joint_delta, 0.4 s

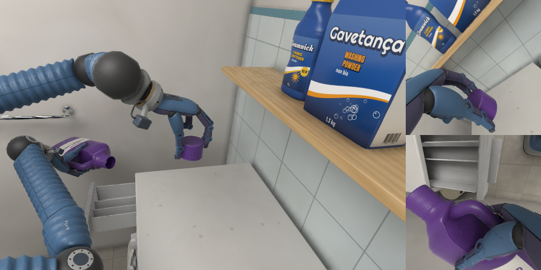R joints 72 -8 -91 114 -155 87 68, 442 420 98, 67 73 -9, -1 -12 -99, 83, tips 7 7 146, 25 103 142, 7 107 142, -10 110 136. L joints 105 23 -80 102 51 -100 82, 766 -9 366, 24 7 -97, -94 -21 -25, 55, tips 16 -9 146, 24 -79 143, 6 -79 144, -10 -36 57. Torso joints 345. Camera 646 -496 675, 26 84 -48, 96 -25 8

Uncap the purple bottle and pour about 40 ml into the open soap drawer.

R495504509503506493503484t509552495i496460496m499476499r499487502 L500500500500500500500486t502451495i497533489m500531489r500501500
